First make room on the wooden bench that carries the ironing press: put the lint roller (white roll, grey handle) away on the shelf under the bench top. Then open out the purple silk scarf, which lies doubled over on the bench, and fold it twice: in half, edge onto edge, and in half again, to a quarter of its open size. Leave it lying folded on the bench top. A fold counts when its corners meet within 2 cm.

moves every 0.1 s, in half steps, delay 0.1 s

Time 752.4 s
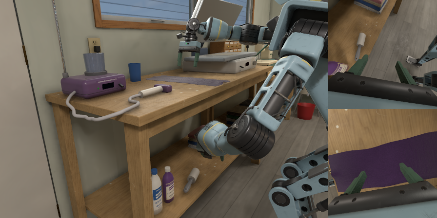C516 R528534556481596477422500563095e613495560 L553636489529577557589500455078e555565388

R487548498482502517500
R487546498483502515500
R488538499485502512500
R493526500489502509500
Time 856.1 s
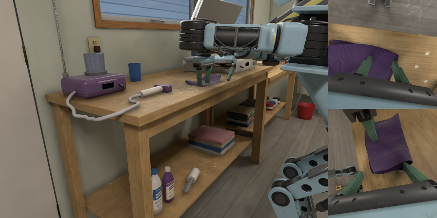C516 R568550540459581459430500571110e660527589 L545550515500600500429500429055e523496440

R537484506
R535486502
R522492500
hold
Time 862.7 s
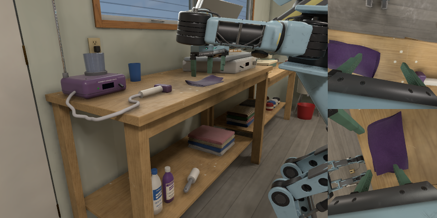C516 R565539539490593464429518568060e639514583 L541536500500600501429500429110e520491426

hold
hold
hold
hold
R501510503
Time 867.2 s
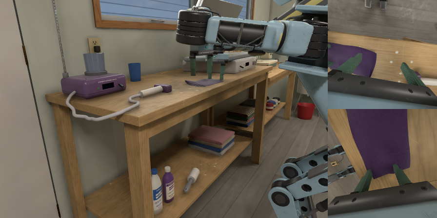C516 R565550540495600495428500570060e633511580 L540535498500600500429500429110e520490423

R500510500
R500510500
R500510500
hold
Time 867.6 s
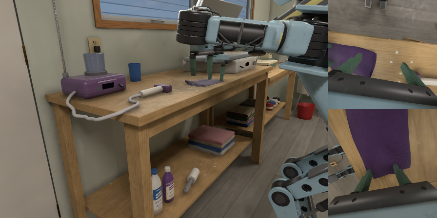C516 R565551540495600495428500570060e633512580 L540535498500600500429500429110e520490423

R500500500500500500500
hold
hold
hold
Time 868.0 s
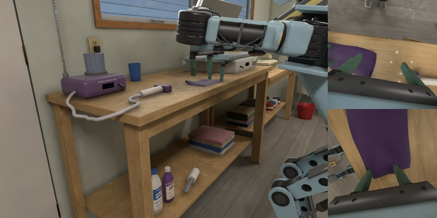C516 R565551540494600496428499570060e633511580 L540535498500600500429500429110e520491423

hold
hold
R500486500496498499500
R503468499493498503500
R513456502489500509500
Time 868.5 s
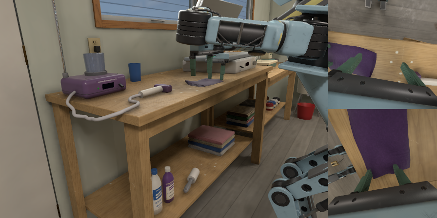C516 R565549540494600494428500569060e633511580 L540535498500600500429500429110e520490423

R523456501485500512500
R526464501487498513500
R520474499488498511500
R513486499493500507500
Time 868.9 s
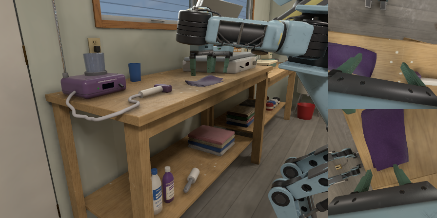C516 R570540540485597483427501569060e641510585 L540535498500600500429500429110e520490423

hold
hold
hold
R510502482494498501500 L503504509499500502500
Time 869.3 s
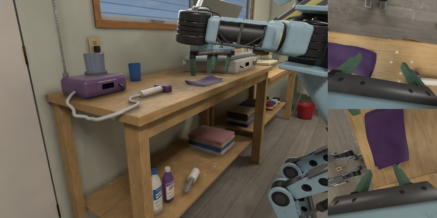C516 R570539540484597482428500569060e642511586 L540535498500600500429500429110e520490423

R520502463489494505500 L508508520498500503500
R530504448484492509500 L513514531495500504500
R534506439482492512500 L515518534495500504500
R527518446483492510500 L515528532496500502500
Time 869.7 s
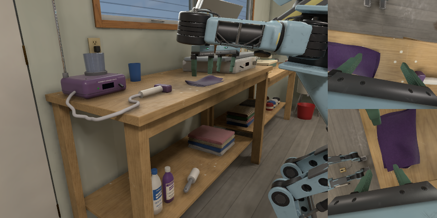C516 R575540531480594473425503566060e645514587 L542537503498600498429497429110e521491429

R517532461488494507500 L512536525499500502500
R507538476492498504500 L506538516499500502500
R499534487 L503532509
R499520494 L502518504
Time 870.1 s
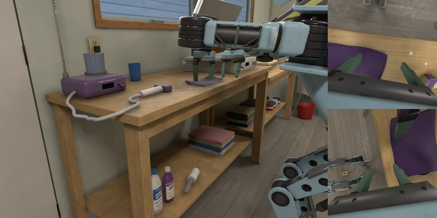C516 R579546524476591465422504563060e649521587 L544545508496600496430494429110e522493436

L502506501
R500500500 L500500500
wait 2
R499506502
R499510502
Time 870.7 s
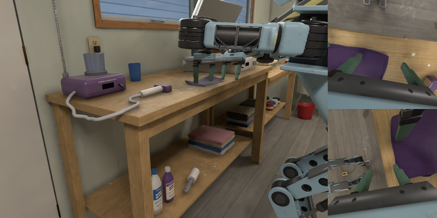C516 R578548523476591465423504563060e649523587 L544546508496600496430495429110e522495436

R502512501
R502512501499498502500
R501512503
R499510502
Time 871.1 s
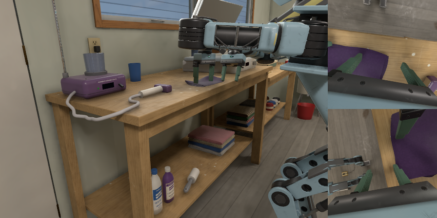C516 R578550523476591465422504563060e650524587 L544546508496600496429495429110e522495436

R499510502
R500500500
hold
hold
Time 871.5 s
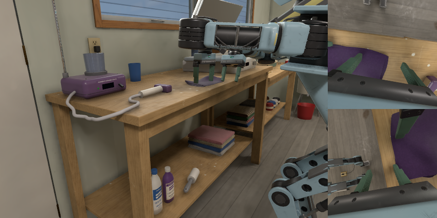C516 R578550523475590465422503562060e650524587 L544546508496600496430495429110e522495436

hold
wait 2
L500502500
L500506500
L500510500
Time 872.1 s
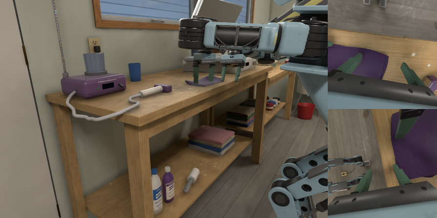C516 R578550523476590465422503562060e650524587 L544546508496600496429495429110e522495436

L500510500
L500510500
L500510500
L500510500
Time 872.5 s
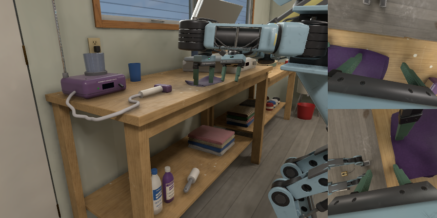C516 R578550523476590465422503562060e650524587 L544549508496600496430495429110e522496436

L500510500
R500500500 L500500500
hold
hold
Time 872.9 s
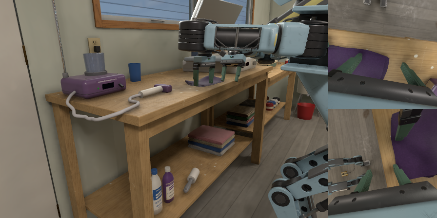C516 R578550523476590465422504562060e650524587 L544549508497600497430495429110e522496436

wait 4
R500502500
R500504500
R500506500
hold
hold
R500506500
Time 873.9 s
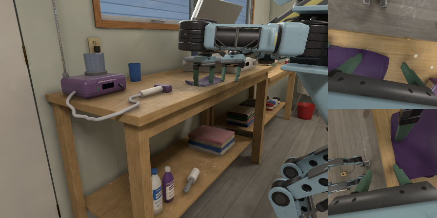C516 R578550523475590465422503562060e650524587 L544549508496600496430495429110e522496436

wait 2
L497502498
L494502494
L493502493
L492502494
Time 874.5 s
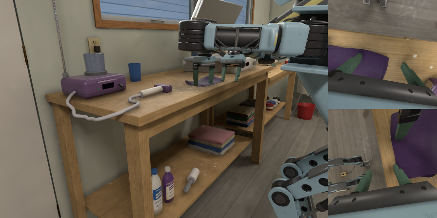C516 R578550523475590465422503562060e650524587 L544549507496600497429495429110e522496436

L490502493
L490502493
L491502492
L493502493
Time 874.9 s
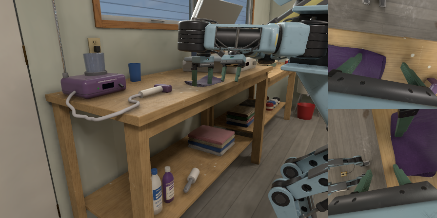C516 R578550523475590465422503562060e650524587 L542549506497600497429495429110e521497433

hold
L496502499
hold
hold
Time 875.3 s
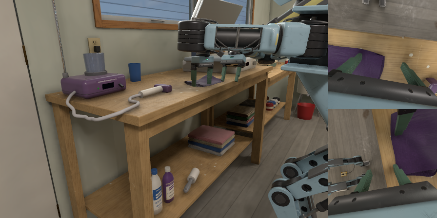C516 R578550523475590465422503562060e650524587 L541549505497600497429495429110e521497433

R503496499 L498488499
R506484499501500496500 L498474499
R513472502502502494500 L502462494
R524466504503502495500 L505458489
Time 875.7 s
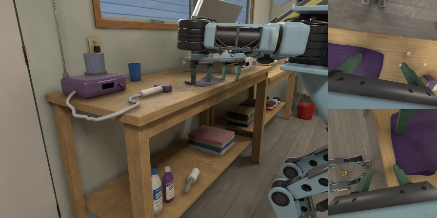C516 R580547524477591466422504563060e650522587 L541544505496600496429495429110e521494432

R528468505505500496500 L505460489501500498500
R525474502505498496500 L504472491
R513486502 L502486494
R504494501501500498500
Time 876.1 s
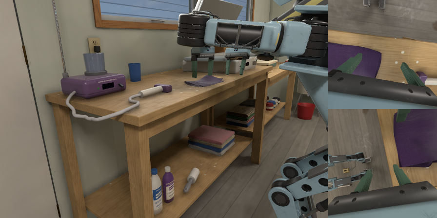C516 R585542524479593469422504563060e650518588 L542538503497600497429496429110e521492430

hold
L500500500
R501500503500500500509 L498496496
R508494513497506505500 L496482481503500499500
